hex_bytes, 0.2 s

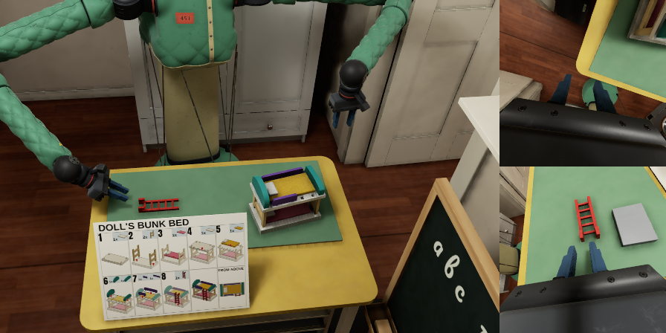R -374 1296 1131, 75 65 9, 13 -1 -99, 25. L 368 1128 1339, 0 100 0, -97 0 -26, 42. Base. Camera 1360, 3 71 70, 100 -4 0

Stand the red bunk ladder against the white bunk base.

7C07EE850800800800C5C80A7FE8078008008009E3800800800
